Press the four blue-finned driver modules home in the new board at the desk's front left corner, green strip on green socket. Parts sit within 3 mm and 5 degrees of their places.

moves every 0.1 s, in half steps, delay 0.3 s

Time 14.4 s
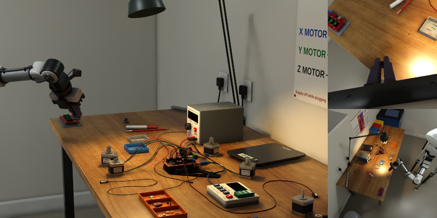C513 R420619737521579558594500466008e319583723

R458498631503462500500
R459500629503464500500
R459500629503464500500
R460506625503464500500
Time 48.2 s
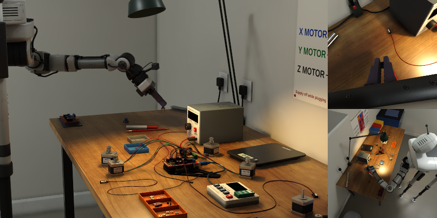C513 R500620781567574497495500400008e371579801

B500536485
B500537485
B500539484
B500540483
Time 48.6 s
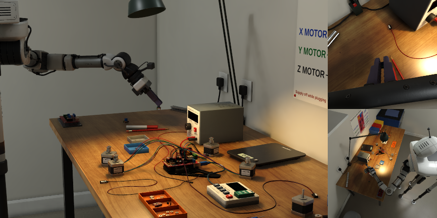C513 R495621784567574494491500400008e368579809

B500541483
B500542483
B500543482
B500544481
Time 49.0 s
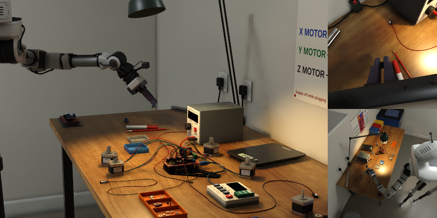C513 R490621789566574491486500401008e364579820

B500545481
B501546481
B501547480
B500548480
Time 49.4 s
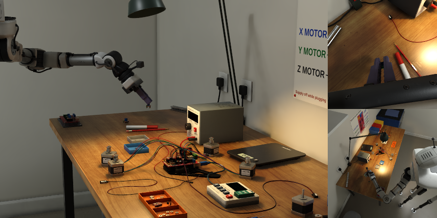C513 R484621794566574487481500402008e360579831

B500548480
B500549480
B500549479
B500549479
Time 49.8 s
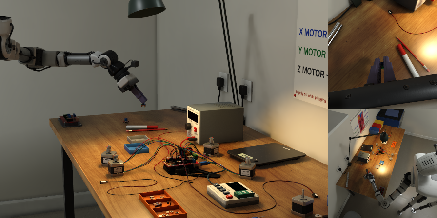C513 R478621800565574483475500403008e356579844

B500549479
B500550479
B500550479
B501550479
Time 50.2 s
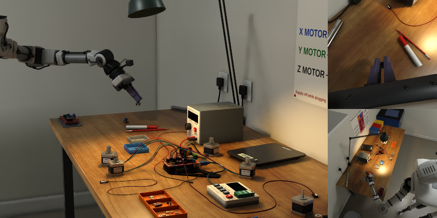C513 R473621806564574480470500405008e354579858

B501550479
B500550479
B500549480
B500549480
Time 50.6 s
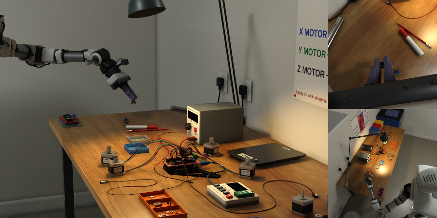C513 R468621813562574476464500407008e352579872

B500548480
B500548479
B500547480
B500547480
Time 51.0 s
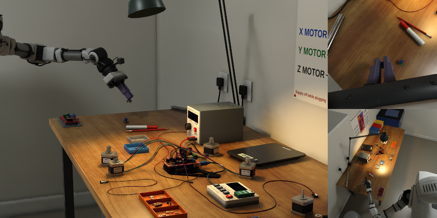C513 R463621820561574472459500409008e350579885

B500546481
B501546481
B501544482
B500543482
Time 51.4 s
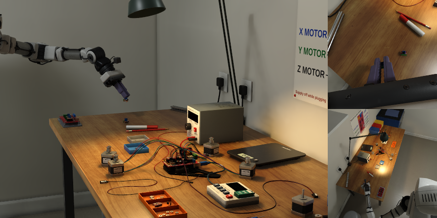C513 R458621827559574469453500412008e350579898

B500542482
B500541482
B500540483
B500539484
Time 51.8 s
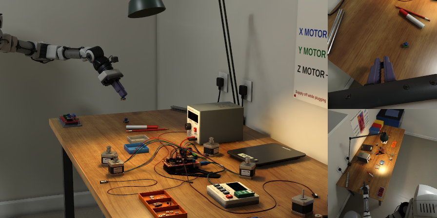C513 R455621833558574466449500414008e351579910

B500538485
B500536485
B500534485
R500500500 B500533486
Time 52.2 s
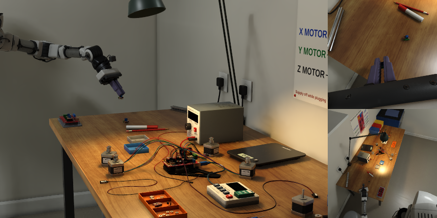C513 R452621839556574463445500417008e351579921

B500531487
B500530488
B500528488
B500526489
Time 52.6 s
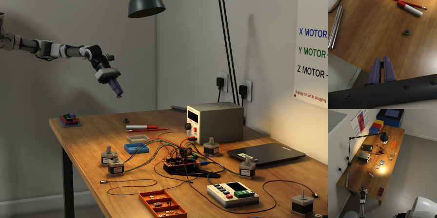C513 R450621845554574461442500419008e352579931

B500524490
B500523491
B499521491
B499519492
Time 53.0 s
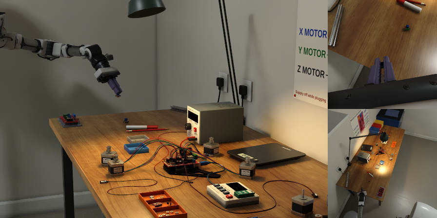C513 R448621849553574459439500421008e354579938

B500517493
B500515494
B500513494
B500511495
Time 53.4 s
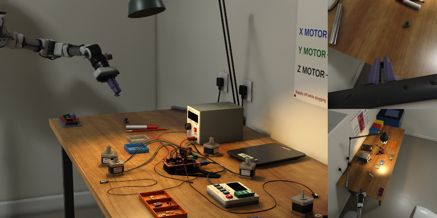C513 R447620852552574458437500422008e354579943

B500509496
B500507497
B500505498
hold
